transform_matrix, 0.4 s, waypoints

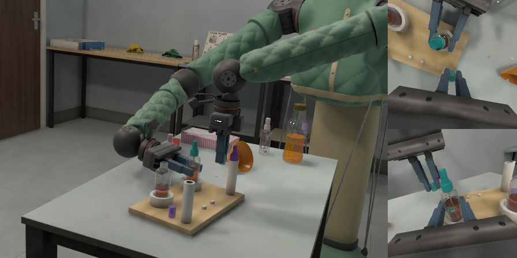R 919 56 68, -24 96 -14, 97 24 0, 35. L 862 98 103, 0 0 -100, -93 -36 0, 15. Base. Camera 1727 757 449, -73 -64 -25, -67 73 9
right matrix: -0.032 0.971 -0.237 0.919 0.137 0.239 0.961 0.056 0.990 -0.002 -0.140 0.068; gripper: 0.035
left matrix: 0.359 -0.933 0.000 0.862 -0.933 -0.359 0.001 0.098 -0.001 -0.001 -1.000 0.103; gripper: 0.015
base: 0.000 0.000 0.000

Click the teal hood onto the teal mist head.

right matrix: -0.032 0.974 -0.226 0.919 0.129 0.228 0.965 0.057 0.991 0.002 -0.132 0.069; gripper: 0.032
left matrix: 0.123 -0.992 0.000 0.887 -0.992 -0.123 -0.002 0.078 0.002 0.000 -1.000 0.183; gripper: 0.010
base: 0.000 0.000 -0.001
